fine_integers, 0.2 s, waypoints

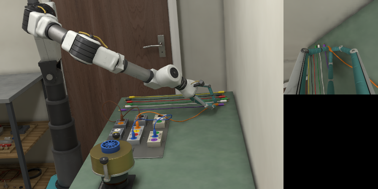R 783 -286 31, 68 35 -65, -57 -30 -76, 10, tips 0 -15 200, 10 4 198, -8 4 198. Base. Camera 516 -1955 664, -3 95 -31, 99 0 -11
78301,-28581,3093,-20030,12153,-5663,1029,0,-1515,19952,954,426,19820,-797,427,19776,0,0,0

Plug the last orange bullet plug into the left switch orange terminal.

78285,-28474,3657,-20026,12142,-5688,0,0,-1603,19952,183,385,19597,43,341,19516,-22,3,-4
